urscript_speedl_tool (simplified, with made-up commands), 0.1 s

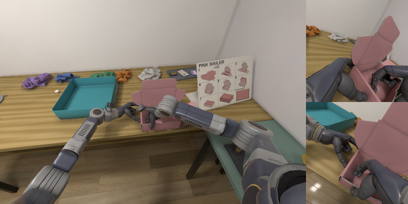R -15 560 420, -20 97 -16, -17 13 98, 36, tips 14 18 125, 23 68 125, 6 71 125, -10 40 64, -21 39 58. L -73 556 488, 88 45 -11, -16 6 -99, 82, tips 15 2 125, 24 -96 125, 6 -93 126, -10 -41 66, -21 -39 60. Base. Head -10 43. Camera 602, 0 69 72, 100 0 0

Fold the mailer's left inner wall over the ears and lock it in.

right: speedl(in_tool([0.036, 0.012, 0.047, 0.39, 0.02, 0.09]), a=5)
right: rq_move(162)
right: set_thumb([0.000, 0.000, 0.000])
right: set_index([0.000, 0.000, 0.000])
right: set_middle([0.000, 0.000, 0.000])
right: set_ring([0.000, 0.000, 0.000])
right: set_little([0.000, 0.000, 0.000])
left: speedl(in_tool([-0.007, 0.004, 0.005, 0.02, -0.04, 0.09]), a=5)
left: rq_move(44)
left: set_thumb([0.000, 0.000, 0.000])
left: set_index([0.000, 0.000, 0.000])
left: set_middle([-0.001, -0.011, -0.014])
left: set_ring([0.000, 0.000, 0.000])
left: set_little([0.000, 0.000, 0.000])
set_base([0.000, 0.000, 0.00])
set_head([0.00, 0.00])
